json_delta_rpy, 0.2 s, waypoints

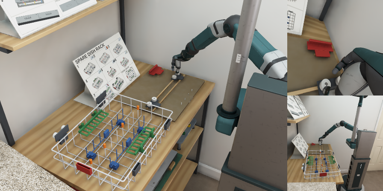R 428 614 74, -10 10 -99, 69 73 0, 21, tips 15 21 124, 16 72 125, 6 43 74. Base. Camera -998 16 998, 70 40 -58, 50 -87 0

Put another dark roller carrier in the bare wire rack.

{"arm": {"position": {"x": 0.0, "y": -1.3, "z": -27.9}, "rotation": {"roll": -0.3, "pitch": 0.0, "yaw": 0.2}, "thumb": {"thumb_x": 0.1, "thumb_y": 0.3, "thumb_z": 0.0}, "index": {"index_x": -0.1, "index_y": -0.3, "index_z": -0.1}, "middle": {"middle_x": -0.1, "middle_y": 0.5, "middle_z": -0.7}}, "base": {"forward": 0.1, "left": 0.0, "turn_left": 0.1}}
